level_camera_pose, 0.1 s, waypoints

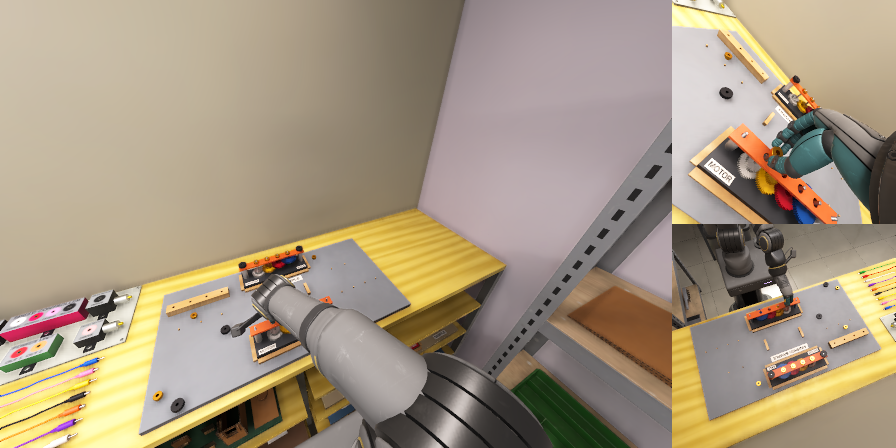R -167 516 352, 0 100 0, -44 0 90, 10, tips 12 26 104, 20 49 106, 5 49 105. Base. Camera 625, 0 55 83, 100 0 0
R458629338500600500456500590010t500500500i500500500m500500500 B500500500

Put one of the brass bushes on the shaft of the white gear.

R458630338500600499457500590000t502506499i499496499m500497499
